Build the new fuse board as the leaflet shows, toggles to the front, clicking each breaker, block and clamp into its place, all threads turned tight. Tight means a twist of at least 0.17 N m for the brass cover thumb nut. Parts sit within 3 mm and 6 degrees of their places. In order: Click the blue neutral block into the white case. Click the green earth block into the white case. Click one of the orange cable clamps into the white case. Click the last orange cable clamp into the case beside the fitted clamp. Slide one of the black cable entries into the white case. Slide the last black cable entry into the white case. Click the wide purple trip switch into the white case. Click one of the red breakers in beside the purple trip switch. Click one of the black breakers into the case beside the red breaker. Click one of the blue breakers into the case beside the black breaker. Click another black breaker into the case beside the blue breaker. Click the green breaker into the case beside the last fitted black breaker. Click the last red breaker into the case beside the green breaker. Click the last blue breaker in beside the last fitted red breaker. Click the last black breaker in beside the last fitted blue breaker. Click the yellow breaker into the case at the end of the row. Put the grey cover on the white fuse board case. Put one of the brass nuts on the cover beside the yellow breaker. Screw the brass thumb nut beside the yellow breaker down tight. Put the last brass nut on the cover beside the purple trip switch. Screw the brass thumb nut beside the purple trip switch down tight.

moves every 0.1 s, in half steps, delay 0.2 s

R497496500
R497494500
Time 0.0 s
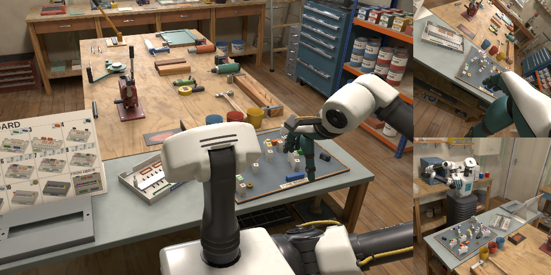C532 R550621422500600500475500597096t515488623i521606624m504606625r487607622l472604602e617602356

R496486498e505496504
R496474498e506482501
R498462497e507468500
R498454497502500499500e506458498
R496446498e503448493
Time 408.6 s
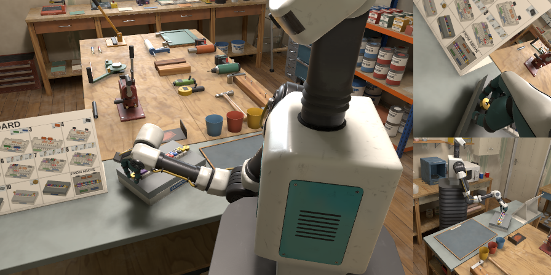C532 R432681484500600500429500570014t515526624i516567625m506544574r490540566l478540559e521654438

R488498528
R475496513i500498499
R475496496
R475496489t501504500
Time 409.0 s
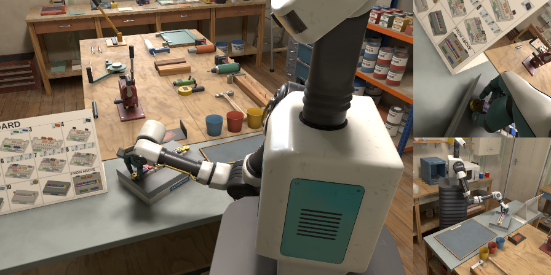C532 R432681490500600500429500571018t515524624i515570626m506544574r490540566l478540559e522653442

R473496492t503506500
R474496501t504509499
R478496503t504512499
R497496485t502513498
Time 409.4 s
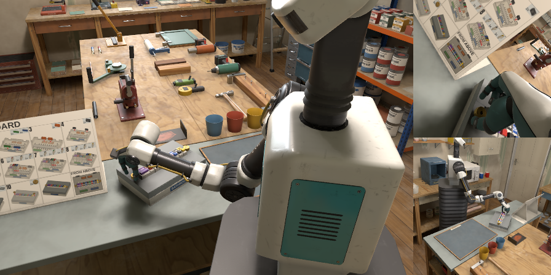C532 R428681488500600500429501570024t514517625i515569625m506544574r490540566l478540559e517652440

R521496463t500512498
R545496453t499505499
R552496459t498498500
R530496484t498495501
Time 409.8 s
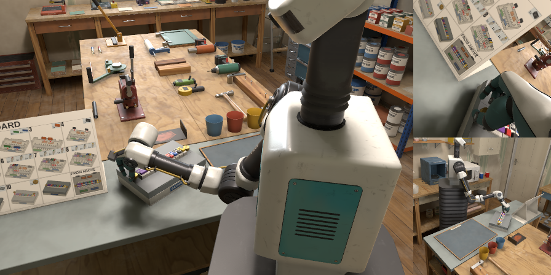C532 R428681485500600500429500571011t517530623i515569625m506544574r490540566l478540559e516653438

R500498507i500499500
R491498521
R495498523i499499500
R509498523t500499500
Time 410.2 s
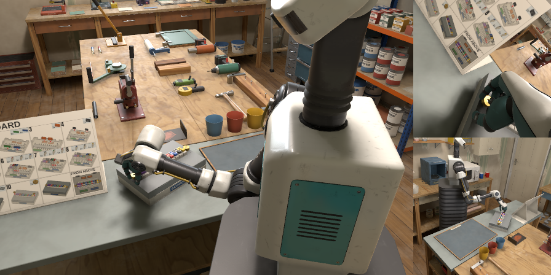C532 R432681482500600500429500570014t515526624i516567625m506544574r490540566l478540559e522655436

R521496522i498501501
R513496518
R498498511
R491496504i500496499
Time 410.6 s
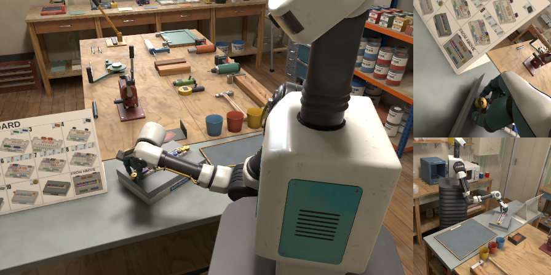C532 R433681486500600500429500570018t515525624i515572626m506544574r490540566l478540559e523654440

hold
R496496498i500500499
hold
hold
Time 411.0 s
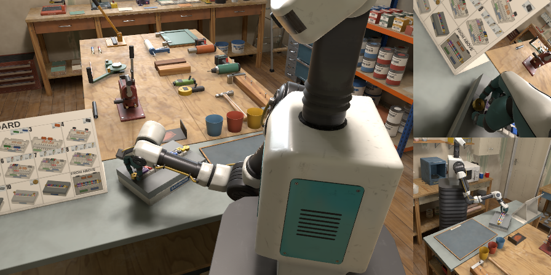C532 R433681488500600500429500571016t515525624i515568625m506544574r490540566l478540559e522653441

R497496510
R493496517
R485496510
R482498496
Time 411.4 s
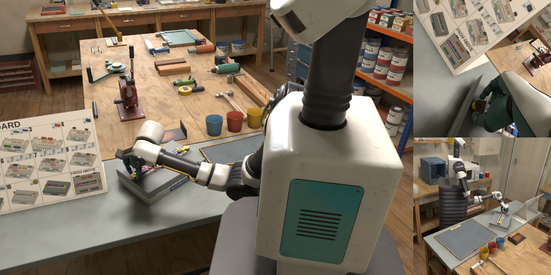C532 R432681489500600500429500571017t515524624i515568625m506544574r490540566l478540559e521653441

R477498489t499506499
R474498491t501509499
R474496501t503511499
R476496505t503513499
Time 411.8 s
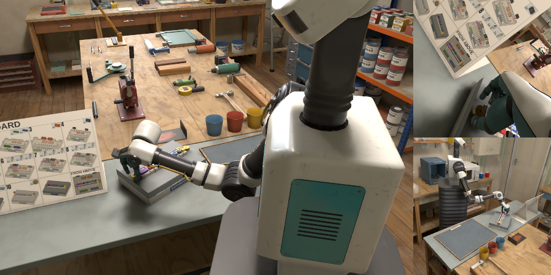C532 R429681489500600500429501571023t513518625i515568625m506544574r490540566l478540559e518652441

R497498485t501515498
R521498461t498513498
R546498450t498507498
R552496459t499497500
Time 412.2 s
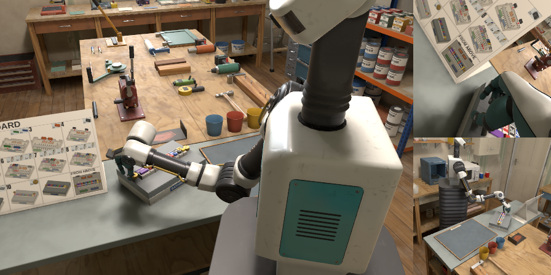C532 R426681487500600500429500571012t517529624i515568625m506544574r490540566l478540559e514651439

R530496484t499493501
R500496507
R491498521t500496501i500497500
R495498523i500498500
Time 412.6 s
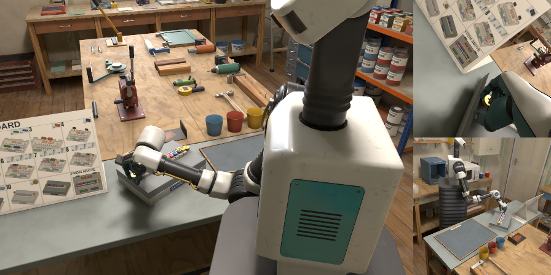C532 R433681481500600500429500570015t515528624i515571625m506544574r490540566l478540559e523655436

R511496522
R521496522
R508496529i499500500
R486498529i499497500
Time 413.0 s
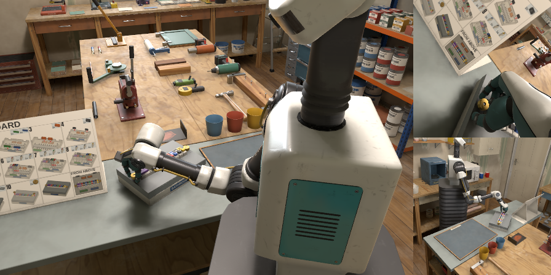C532 R432681485500600500429500570017t515525625i516570626m506544574r490540566l478540559e522654439

R476496515
R475496496
R475496489t501505499
R473496492t503507499
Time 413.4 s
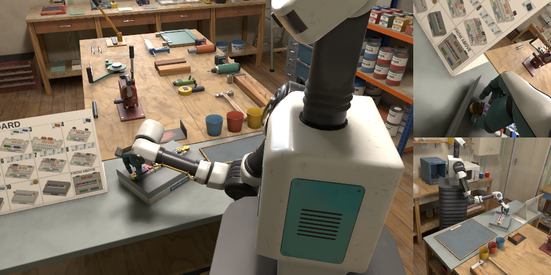C532 R431681490500600500429501571021t513520625i515568626m506544574r490540566l478540559e520652442

R474496501t504510499
R478496503t504512499
R497496485t502514498
R519496462t500513498
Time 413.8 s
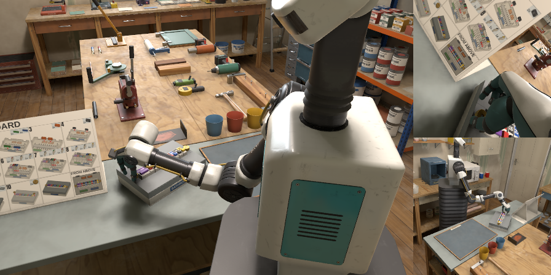C532 R426681489500600499429501570023t516518625i515568626m506544574r490540566l478540559e516652440

R543498453t499505499
R552496459t498497500
R533496484t498494501
R501496509
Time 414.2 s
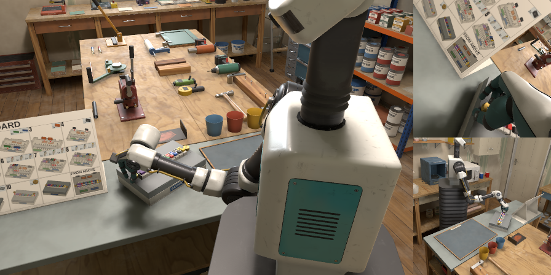C532 R431681482500600500429500571010t517531623i515568626m506544574r490540566l478540559e519654437

R491498521i500499499
R495498523
R509498523i499503500
R520496525
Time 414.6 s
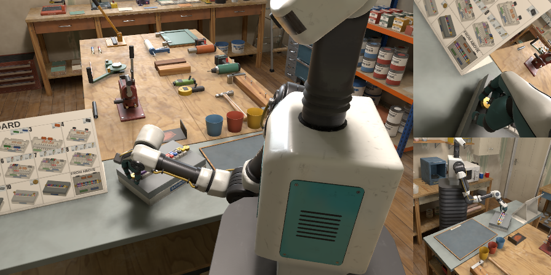C532 R432681483500600500429500570014t515526624i516566625m506544574r490540566l478540559e522655437

R508496529
R488498528
R473496514
R473496497i500499500
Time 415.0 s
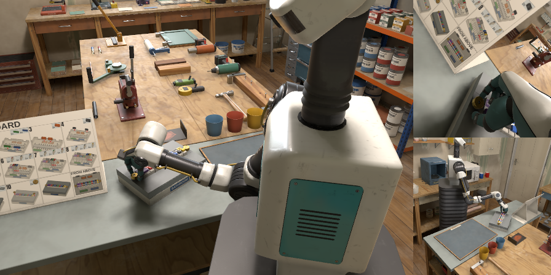C532 R433681489500600500429500570016t515526624i515570625m506544574r490540566l478540559e523653441

R476496490
R473496492t504507499
R473496500t505510499
R478496503t504513499
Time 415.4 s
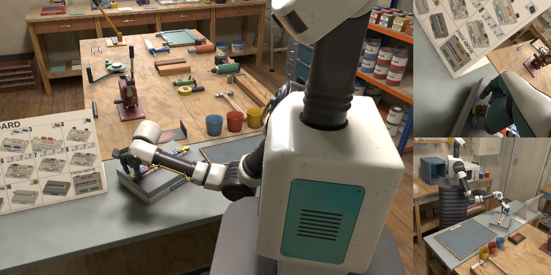C532 R429682489500600500429501570024t512518625i515569625m506544574r490540566l478540559e518652441

R497496485t502514498
R521496463t499511498
R544496452
R553496460t498497500
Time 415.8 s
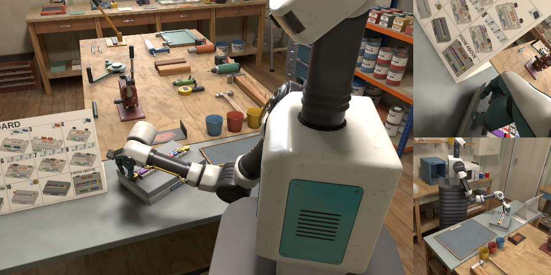C532 R426681487500600500429500570013t517529624i515569625m506544574r490540566l478540559e515652439

R530496484t499495501
R500498507t499495501
R489498520
R495498523i499498500
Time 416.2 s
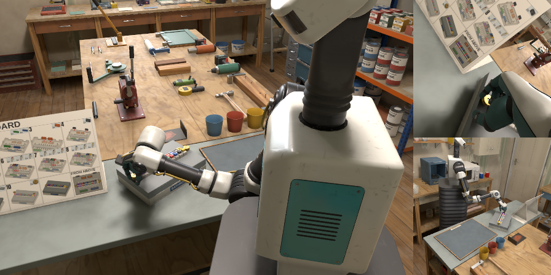C532 R433681481500600500429500570015t516527624i516570626m506544574r490540566l478540559e523655436

R509496523i499501500
R521496522
R513498518i499500500
R498498511
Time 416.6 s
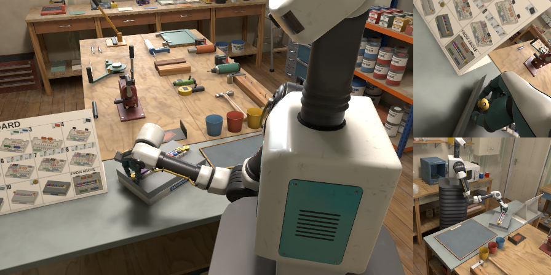C532 R432681485500600500429500570016t515526624i516570626m506544574r490540566l478540559e522654439

R491496504i499496499
hold
Ri500499500
R499496498
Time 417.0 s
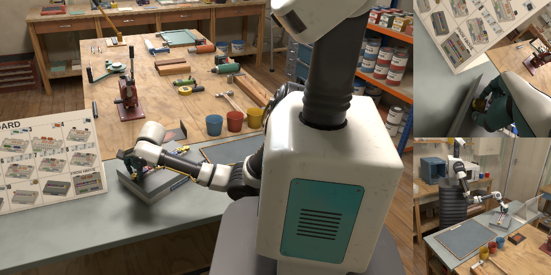C532 R433682488500600500429500571015t515526624i515568625m506544574r490540566l478540559e522653441

hold
hold
R496498508
R492498516
R488496511
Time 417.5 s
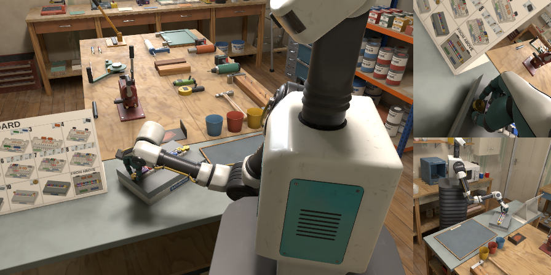C532 R432681488500600500429500571015t515526624i515568625m506544574r490540566l478540559e522653441

R483496497
R477498492t499506499
R474498494t500508499
R474498501t502511499
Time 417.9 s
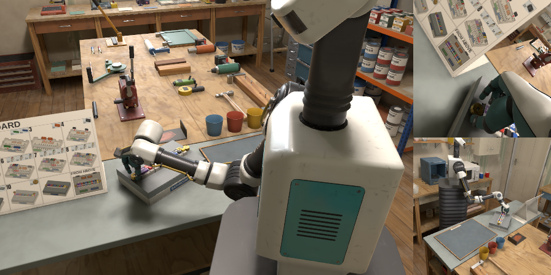C532 R430681489500600500429500571022t514519625i515568625m506544574r490540566l478540559e519652441

R478498503t502514498
R497498485t501516498
R519496462t499514498
R544496452t498509498
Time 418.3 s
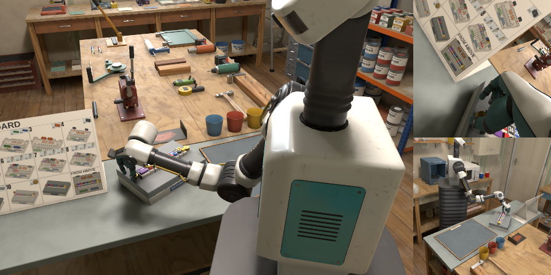C532 R426682489500600499429501571022t517519625i515568625m506544574r490540566l478540559e515651440

R552496459t499499500
R532496482t499494501
R502496506t500493502
R491498521t500495501
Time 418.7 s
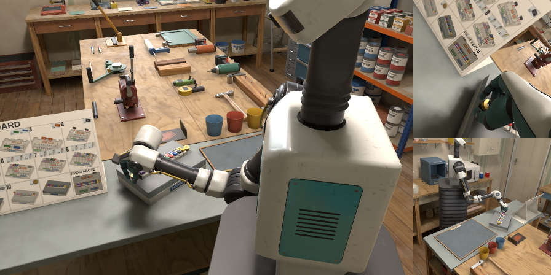C532 R432682482500600500429500571008t515533623i515568626m506544574r490540566l478540559e522655436

R496498525502500499500
R512496524
R521496522i499501500
R507498527
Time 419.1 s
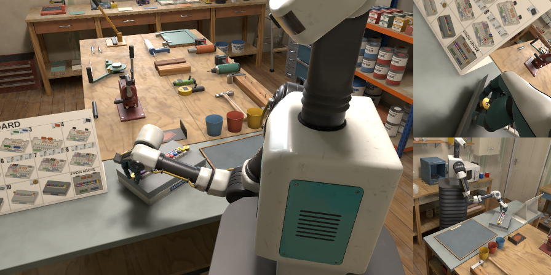C532 R431682484500600500429500570015t515526625i516567625m506544574r490540566l478540559e521654438

R488498528
R476496515
R475496496
R475496489t501504499
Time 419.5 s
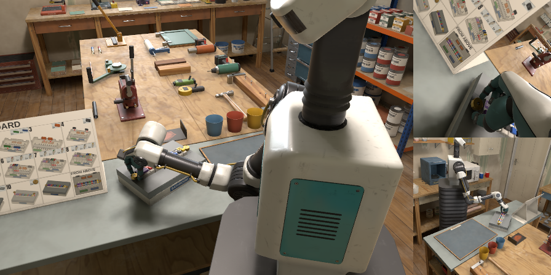C532 R433682489500600500429500570016t515525625i515569626m506544574r490540566l478540559e522653442

R473496492t503507499
R474496501t504510499
R478496503t504513499
R497496485t502514498
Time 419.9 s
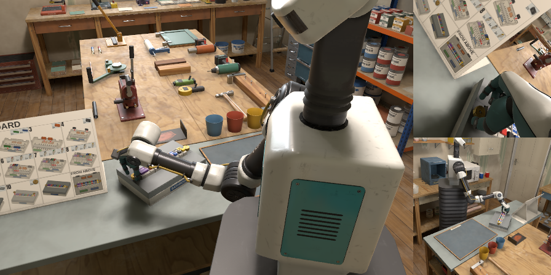C532 R428682489501600500429500570024t513517625i515568625m506544574r490540566l478540559e517652440

R521496463t499513498
R543496453t498507498
R552496459t498498500
R530496484t498494501
